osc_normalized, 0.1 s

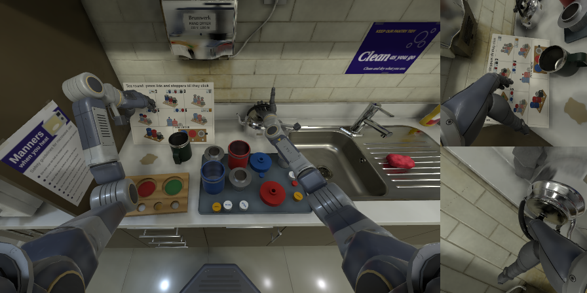R 810 -230 221, 79 1 61, 61 1 -79, 96, tips 15 -16 121, 25 135 106, 3 136 116, -16 131 110, -36 120 90. L 643 320 229, 32 29 -90, -68 74 0, 96, tips 15 12 123, 21 -106 124, 4 -106 125, -13 -107 122, -28 -104 102. Base. Head 0 49. Camera 112 0 650, 66 0 -75, 0 -100 0

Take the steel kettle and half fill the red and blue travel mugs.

[0.000, 0.000, 0.000, 0.000, 0.000, 0.000, -1.00, 0.000, 0.000, 0.000, 0.000, 0.000, 0.000, 0.000, 0.000, 0.000, 0.000, 0.000, 0.000, 0.000, 0.000, 0.000, 0.000, 0.000, 0.000, 0.000, 0.000, 0.000, -1.00, 0.000, 0.000, 0.000, 0.000, 0.000, 0.000, 0.000, 0.000, 0.000, 0.000, 0.000, 0.000, 0.000, 0.000, 0.000, 0.000, 0.000, 0.000, 0.000, 0.000]
